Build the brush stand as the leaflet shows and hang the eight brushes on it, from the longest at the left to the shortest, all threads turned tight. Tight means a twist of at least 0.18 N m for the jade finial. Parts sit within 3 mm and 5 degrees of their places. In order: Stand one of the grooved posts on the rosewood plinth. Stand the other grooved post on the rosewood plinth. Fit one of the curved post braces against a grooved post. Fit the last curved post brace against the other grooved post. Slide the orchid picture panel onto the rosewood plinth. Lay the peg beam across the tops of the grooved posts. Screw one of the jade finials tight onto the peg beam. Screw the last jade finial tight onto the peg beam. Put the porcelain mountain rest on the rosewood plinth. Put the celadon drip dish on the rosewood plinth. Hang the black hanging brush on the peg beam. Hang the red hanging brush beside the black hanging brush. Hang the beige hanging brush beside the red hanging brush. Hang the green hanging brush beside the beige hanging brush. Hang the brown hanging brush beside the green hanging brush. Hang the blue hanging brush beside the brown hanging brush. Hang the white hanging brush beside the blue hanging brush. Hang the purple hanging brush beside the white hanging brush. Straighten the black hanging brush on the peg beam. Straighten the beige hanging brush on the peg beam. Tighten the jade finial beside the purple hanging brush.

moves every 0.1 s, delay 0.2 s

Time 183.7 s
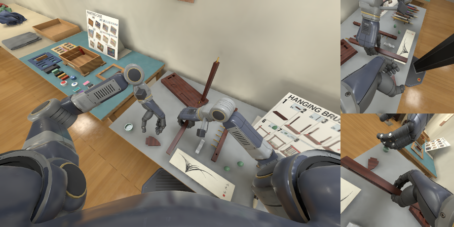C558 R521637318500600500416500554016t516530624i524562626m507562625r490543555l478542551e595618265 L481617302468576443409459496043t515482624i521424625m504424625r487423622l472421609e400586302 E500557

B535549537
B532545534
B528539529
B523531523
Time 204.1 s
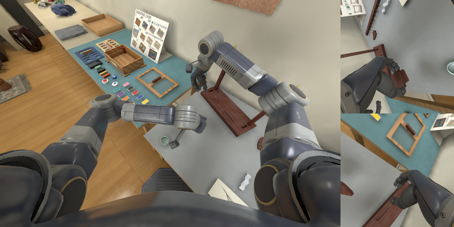C558 R542616358542584465454553571032t515523624i524570625m507571625r490540566l479539559e591575307 L526629318481573566414455525055t515490624i524419625m506419625r490457556l478458551e442592314 E500557

R466496472486506499500e479481512 L501491512508487497500
R472497476488505499500e483481509 L501492511507490497500
R482498484492504500500e490486505 L501495507505493498500
R492499492e496494502
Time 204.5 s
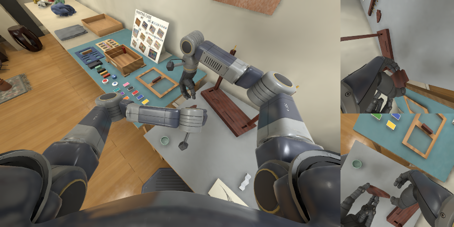C558 R527614345539572443461569561032t515523624i524570625m507571625r490540566l479539559e581570313 L527625325470565570409459500055t515490624i524419625m506419625r490457556l478458551e447591314 E500557

R498499498499501500500
hold
hold
R503504495t500504500i500496500m500495500e506497498
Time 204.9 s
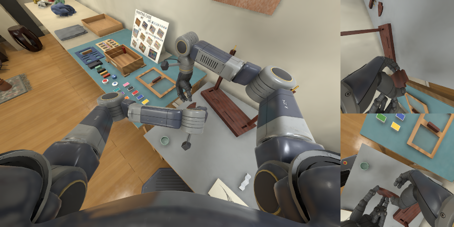C558 R523613342537569438463572558032t515523624i524570625m507571625r490540566l479539559e578567315 L527624326468564570409460495055t515490624i524419625m506419625r490457556l478458551e448591314 E500557

R506509492500500501500e510496497
R508512490499501501500i500499500m500499500e511501496
R508513489t500507499i499498500m500497499r500500498l500500499e511507495
R507512489t500501500i500499500m500498500r499500500l499500500e510508495
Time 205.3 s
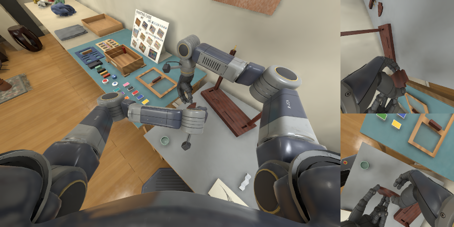C558 R525617339537569437463573558025t515527624i524567625m507567625r490540566l479539559e582566314 L527624326468564570409460495055t515490624i524419625m506419625r490457556l478458551e448591314 E500557

R505510489t500504499i500497500m500496499r500500499l500500499e508506496
R504508491t500498500i501500500m500501500r500500501l500500501 L499499499
R503506493
R501503496i500501500
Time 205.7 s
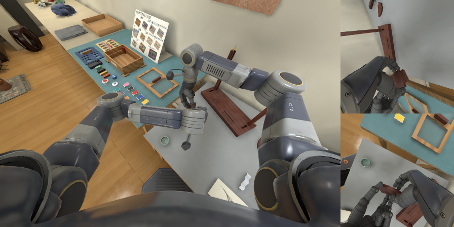C558 R528621335536569437463573558019t515531624i524565625m507564625r490540565l478539559e585568312 L527624326468564570409460495055t515490624i524419625m506419625r490457556l478458551e448591314 E500557

R500501498t500502500i499496500m500496500
R500500499500501500500t500504500
Ri500495500m500496500
R499499499500500500500t500503500i500496500m500496500
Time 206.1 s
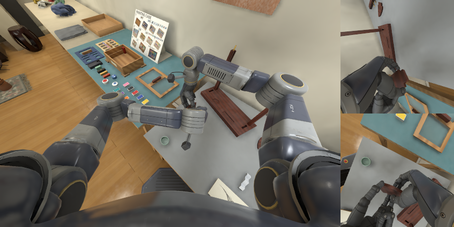C558 R529622334536569437463573558019t515530624i524564625m507564625r490540566l478539560e587569311 L527624326468564570409460495055t515490624i524419625m506419625r490457556l478458551e448591314 E500557

Rt500503500i500496500m500496500
Ri500495500m500495500
Rt500503500i500495500m500495500
Rt500499500i500495500m500495500
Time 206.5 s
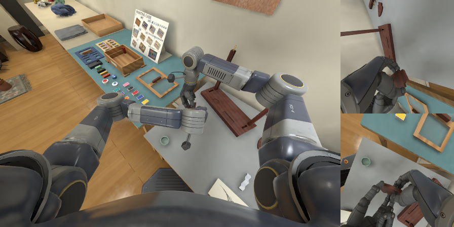C558 R529622334536569437463573558009t515534624i524558625m507558625r490540566l478539560e587570311 L527624326468564570409460495055t515490624i524419625m506419625r490457556l478458551e448591314 E500557

Rt500502499i500499499m500500499
Rt500508498i499498499m499499499r500500498l501500498
Rt501513496i499497498m499497498r500500497
Rt501511497i499495498r500500497l501500497
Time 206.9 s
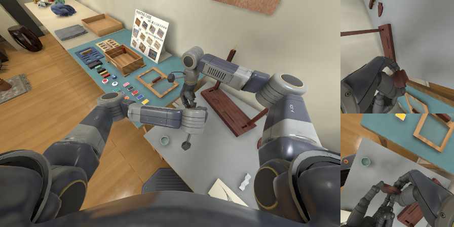C558 R529622334536569437463573558008t515533624i524556625m507556625r490540566l478539560e587570311 L527624326468564570409460495055t515490624i524419625m506419625r490457556l478458551e448591314 E500557

Ri499494498m500494498r500500497
Rr500500497l501500497 Lt501491500i499505500m500505499
Rr500500497 Lt500497500i500502500m500502500
Rt501510497r500500497l500500498 Lt500501500i500499500m500499500
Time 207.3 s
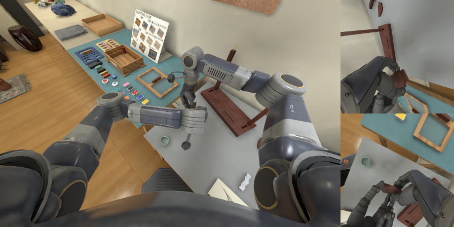C558 R529622334536569437463573558006t515535624i524556625m506556625r490540562l479539556e587570311 L527624326468564570409460495055t515490624i524419625m506419625r490457556l478458551e448591314 E500557

Rr500501497l500500498 Lt500502500i500498500m500498500
Lt500503500i500496500m500496500
Rr500501498l500501498 Lt500504500i500495500m500496500
Lt500504500i500494500m500494500r500502503l500501501
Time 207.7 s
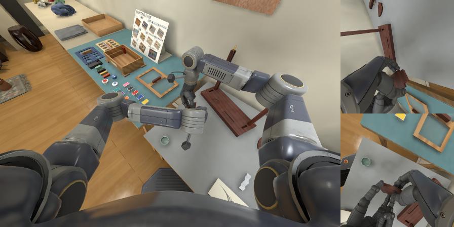C558 R529622334536569437463573558005t515535624i524556625m507556625r490540558l479539553e587570311 L527624326468564570409460495060t515492624i524417626m506417625r490457556l478458551e448591314 E500557

Lr500501503l501502505
Rr499501499l500501499 Lt500501500m500497500r500502506l500501504
Lr500501504l500501502
Lt500504500i500495500m500495500l500500502
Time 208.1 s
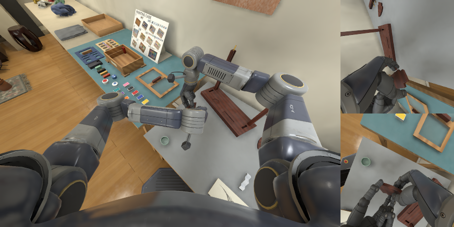C558 R529622334536569437463573558005t515535624i524556625m507556625r490541557l479540552e587570311 L527624326468564570409460495070t515496624i524411626m506411625r490458559l478460554e448591314 E500557

Rm499495497r500502499l500501500 L501497496t500506500i500494500m500494500r500500502
L503494492r500500502
L504490489t500502500r500500502l501500502
L505488487r500500502
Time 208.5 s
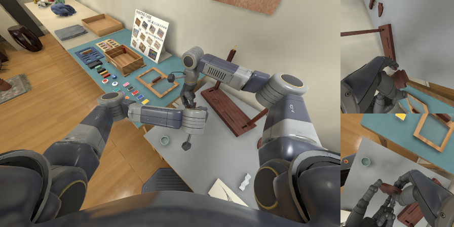C558 R529622334536569437463573558005t515535624i524556625m506556625r490543556l478542551e587570311 L527623325468564570409460495080t515501624i524406626m506406625r490459563l478460557e449591314 E500557

L507486484e517491502
L507484483r500500501l500500501
L507485483l500501501
L506488486
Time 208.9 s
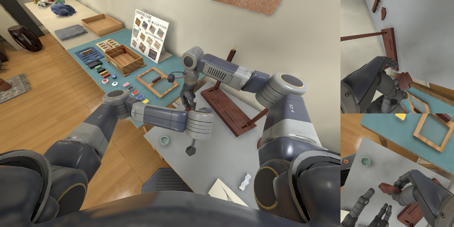C558 R529622334536569437463573558005t515535624i524556625m506556625r490543556l478542551e587570311 L530618319468564570409460495082t515502624i524405626m506405625r490459565l479460559e454589315 E500557

L503492491
R500499500501500500500
R505501506504500502500
R510503513508499504500
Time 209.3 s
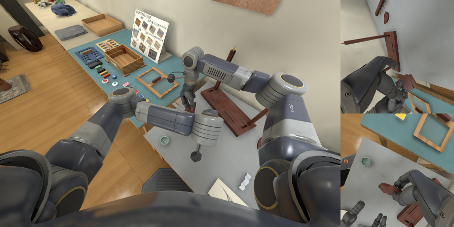C558 R529622334536569437463572558005t515535624i524556625m506556625r490543556l478542551e587570311 L532614315468564570409460495082t515502624i524405626m506405625r490459566l478461560e460586315 E500557

R516505519511499506500
R519506523514499507500
R521507526516499508500e524507483
R522508527516499507500e523507482
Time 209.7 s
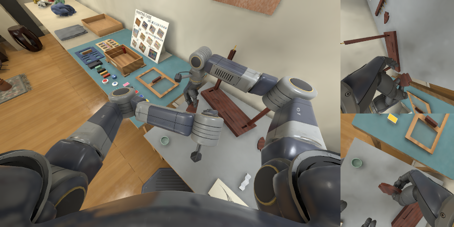C558 R534625342531579447458562567005t515535624i524556625m506556625r490543556l478542551e592571308 L532614315468564570409460495082t515502624i524405626m506405625r490459566l478461560e460586315 E500557

R523509529517499506500e521507482
R523510530518499504500e518511482
R524510531518500502500e514512484
R524510532518501501500e511511486
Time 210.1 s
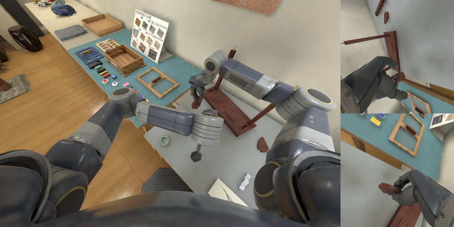C558 R545630357523593472452536580005t515535624i524556625m506556625r490543556l478542551e604575298 L532614315468564570409460495082t515502624i524405626m506405625r490459566l478461560e460586315 E500557

R525511534518501499500
R526512535517501497500
R526513537517501494500
R526513538516501492500e496507501
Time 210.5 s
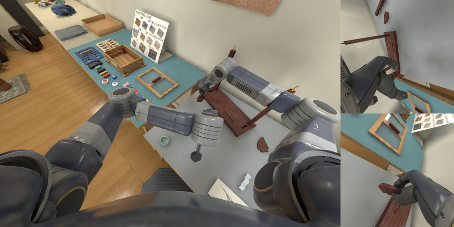C558 R555634371524597494453517586005t515535624i524556625m506556625r490543556l478542551e607579293 L532614315468564570409460495082t515502624i524405626m506405625r490459566l478461560e460586315 E500557

R526513538514501489500e492504507
R525514538513502488500e488505510
R524514536511502488500e485506512
R523513532509501488500e483505514
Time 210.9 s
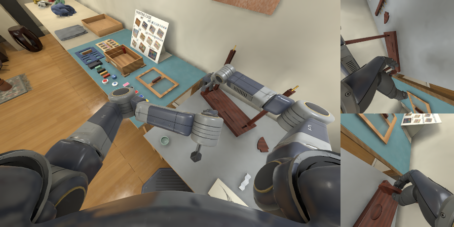C558 R570641391539591516456503590005t515535624i524556625m506556625r490543556l478542551e604582295 L532614315468564570409460495082t515502624i524405626m506405625r490459566l478461560e460586315 E500557

R520513525507501491500
R517511519505500494500
R513509512
R509506506
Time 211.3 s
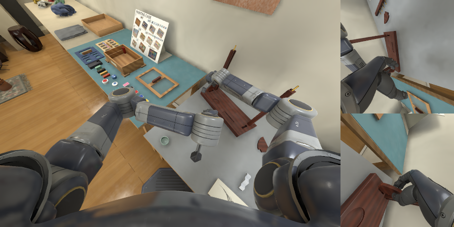C558 R579646402550583523457500590005t515535624i524556625m506556625r490543556l478542551e600584298 L532614315468564570409460495082t515502624i524405626m506405625r490459566l478461560e460586315 E500557

R504503501501500499500t500510497i499494498m500496498
R501500499
hold
hold
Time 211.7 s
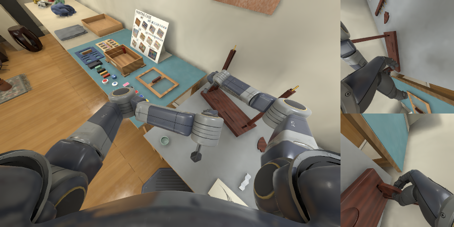C558 R583649405552582525457500590005t515535624i524556625m506556625r490543556l478542551e598585299 L532614315468564570409460495082t515502624i524405626m506405625r490459566l478461560e460586315 E500557

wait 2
R498499499
R497499499
R498499499
hold
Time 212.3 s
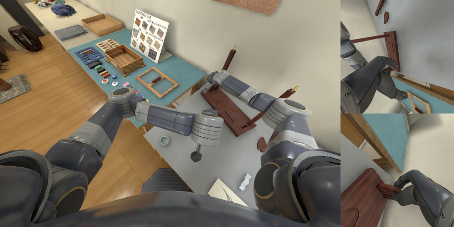C558 R583649405552582525457500590005t515535624i524555625m506556625r490543556l478542551e598585299 L532614315468564570409460495082t515502624i524405626m506405625r490459566l478461560e460586315 E500557

hold
R500500499500501501500
R501501499501502502500
R501502499501502502500
R502501499501501502500
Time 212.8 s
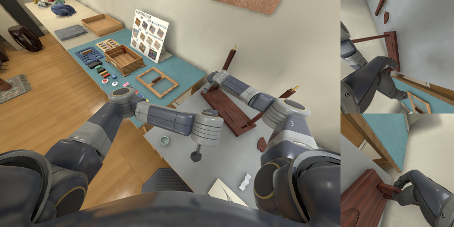C558 R583649405552582525457500590005t515535624i524555625m506556625r490543556l478542551e598586299 L532614315468564570409460495082t515502624i524405626m506405625r490459566l478461560e460586315 E500557

R500500500
R500499499
hold
hold
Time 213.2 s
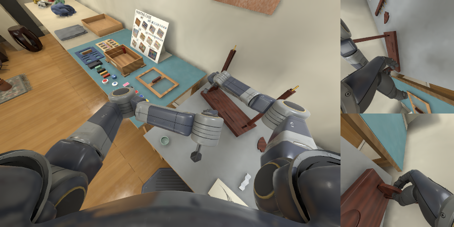C558 R583650405550583525459497591005t515535624i524555625m506556625r490543556l478542551e598587299 L532614315468564570409460495082t515502624i524405626m506405625r490459566l478461560e460586315 E500557

R499499499
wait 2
R499501499
R499502499501501500500
R499503499
R499503499500500500500
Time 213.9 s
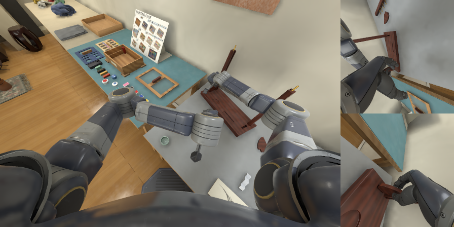C558 R583651405550583525459497591005t515535624i524555625m506556625r490543556l478542551e597587299 L532614315468564570409460495082t515502624i524405626m506405625r490459566l478461560e460586315 E500557

R499504499
R499504498
R499504498t501510497i498493497
R500504499
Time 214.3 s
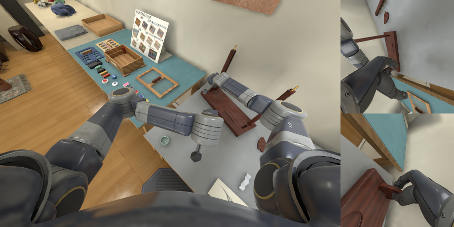C558 R583653405550583525459497591005t515535624i524555625m506556625r490543556l478542551e597588299 L532614315468564570409460495082t515502624i524405626m506405625r490459566l478461560e460586315 E500557

R499504499
R499502499
R499501499
hold
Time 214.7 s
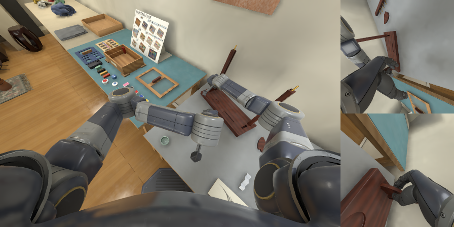C558 R583655405550583525459497591005t514535624i523555625m506556625r490543556l478542551e596589299 L532614315468564570409460495082t515502624i524405626m506405625r490459566l478461560e460586315 E500557

hold
Rt501505499i499497499m500498499
Rt501500500i500500501m500499500
Rt500499500i500502500m500502500
Rt500498500i500503500m500503500
Rt500497500i500504500m500504500
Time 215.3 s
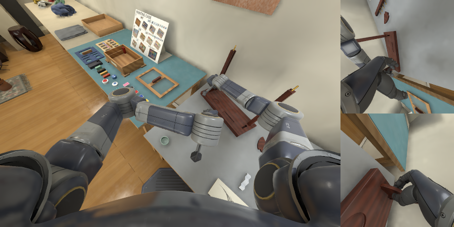C558 R583655405550583525459497591007t514534624i523556625m506556625r490543556l478542551e596589299 L532614315468564570409460495082t515502624i524405626m506405625r490459566l478461560e460586315 E500557

Rt500494500i500508500m500507500r500499502l500499501
Rt500496500m500507500r500496503l501498505
Ri500505500r500499505l500499503
Rt501499500r500499503l501498503
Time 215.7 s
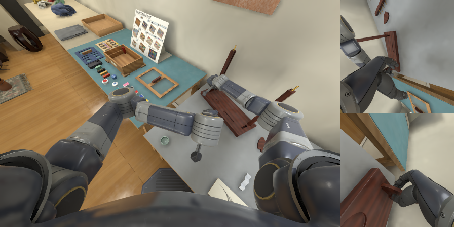C558 R583655405550583525460497591016t514530624i523561625m506561625r490543556l478542551e596590299 L532614315468564570409460495082t515502624i524405626m506405625r490459566l478461560e460586315 E500557

Rr500501505l501498503
R498496498t501495500i500505500m500504500
R495492497
R492487495r500500502l500500501
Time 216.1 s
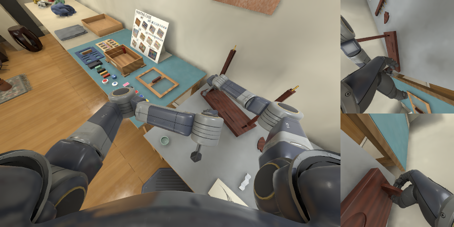C558 R583655405550583525460497591023t515528624i523566625m506566625r490541562l479539556e596590299 L532614315468564570409460495082t515502624i524405626m506405625r490459566l478461560e460586315 E500557

R490483494t500499500e504493500
R488479491l500501501e507489499
R487477486500501501500r500499501
R488475479499503504500l500501501
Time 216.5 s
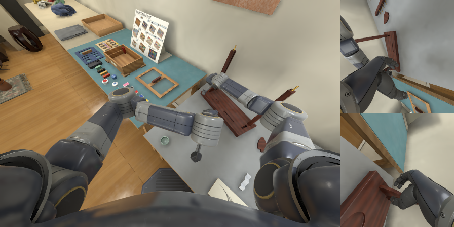C558 R580650403550583525459497591031t515523624i523570625m506570625r490541565l479538558e599587298 L532614315468564570409460495082t515502624i524405626m506405625r490459566l478461560e460586315 E500557

R490476471498504506500
R493477464497506508500
R496479458497508510500e521498478
R498481454496508511500e522499474
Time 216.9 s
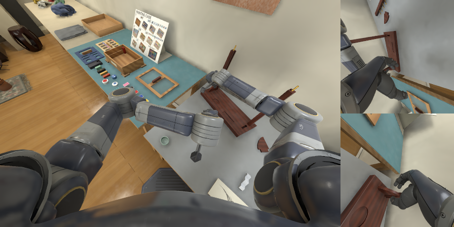C558 R576641395546586523463496593032t515523624i523570625m506570625r490540566l478539559e604585294 L532614315468564570409460495082t515502624i524405626m506405625r490459566l478461560e460586315 E500557

R499481452496508512500e520501472
R499481452496509512500e518503470
R499482452496509512500e515503470
R499482452496509512500e514503469
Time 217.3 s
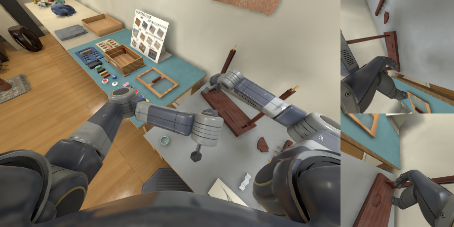C558 R574632376534593514474494597032t515523624i523570625m506570625r490540566l478539559e613585282 L532614315468564570409460495082t515502624i524405626m506405625r490459566l478461560e460586315 E500557

R499482452495509512500e512504469
R499483453495508512500e510504469
R499483455496508512500e508504468
R499485459497508511500e506504469
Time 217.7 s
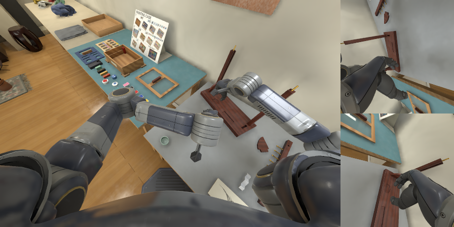C558 R573625355518598506489496599032t515523624i523570625m506570625r490540566l478539559e619587268 L532614315468564570409460495082t515502624i524405626m506405625r490459566l478461560e460586315 E500557

R499487465497506509500
R499491477497504506500
R498496490
hold
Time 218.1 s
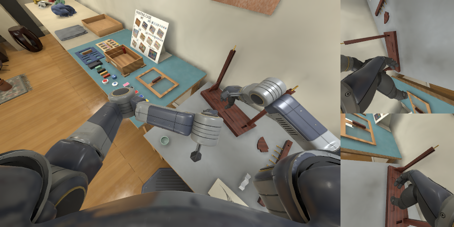C558 R572618336501600501500499600032t515523624i523570625m506570625r490540566l478539559e622589253 L532614315468564570409460495082t515502624i524405626m506405625r490459566l478461560e460586316 E500557

hold
hold
B500499498
B499497490
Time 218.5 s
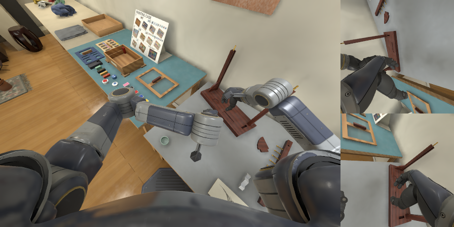C558 R572617335500600500501500600032t515523624i523570625m506570625r490540566l478539559e622589252 L532614315468564570409460495082t515502624i524405626m506405625r490459566l478461560e460586315 E500557

B498495478
B497492467
B496490457
B495487448
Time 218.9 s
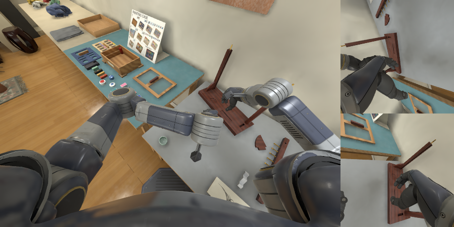C558 R572617335500600500501500600032t515523624i523570625m506570625r490540566l478539559e623589252 L532614315468564570409460495082t515502624i524405626m506405625r490459566l478461560e461586315 E500557

B494485439
B493484433
B493483428
R499499498 B492482424
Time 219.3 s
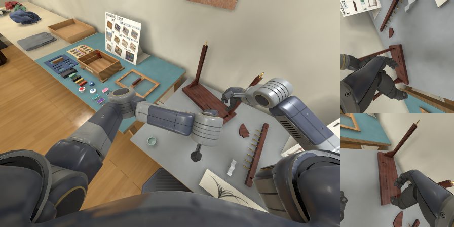C558 R572617335500600500501500600032t515523624i523570625m506570625r490540566l478539559e624589248 L532614315468564570409460495082t515502624i524405626m506405625r490459566l478461560e464586316 E500557

B492481422
B492481423
B492482425
B493483428
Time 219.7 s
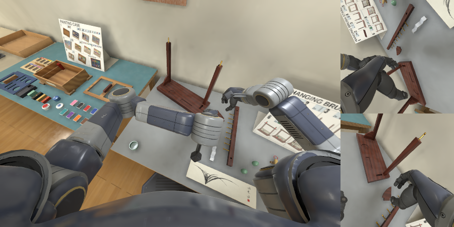C558 R572617335500600500501500600032t515523624i523570625m506570625r490540566l478539559e622589252 L532614315468564570409460495082t515502624i524405626m506405625r490459566l478461560e460586315 E500557

B494484433
B494486440
B494488448
B496489457
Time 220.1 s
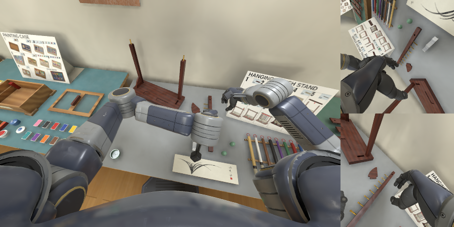C558 R572617335500600500501500600032t515523624i523570625m506570625r490540566l478539559e622589253 L532614315468564570409459495082t515502624i524405626m506405625r490459566l478461560e459586316 E500557

B497492467
B498495478
B499497489
hold
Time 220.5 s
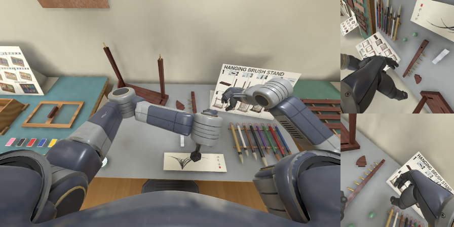C558 R571618335500600500501500600032t515523624i523570625m506570625r490540566l478539559e622589252 L531614315468564570409459495082t515502624i524405626m506405625r490459566l478461560e460586316 E500557

hold
hold
hold
L493500508
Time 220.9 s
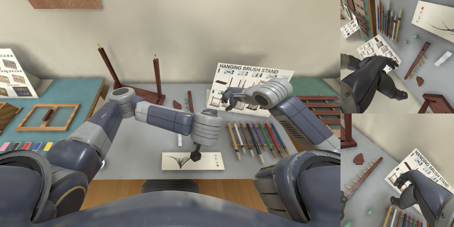C558 R572617335500600500501500600032t515523624i523570625m506570625r490540566l478539559e622589253 L532614315468564570409460495082t515502624i524405626m506405625r490459566l478461560e460586315 E500557

R498500500t500495500i500504500m500505500 L484500519
R489506505500503500500t500487500i500513500m500513500 L477501526
R480512511500507500500t500480500i500520500m500520500 L473502528
R472517516500510500500 L469502525
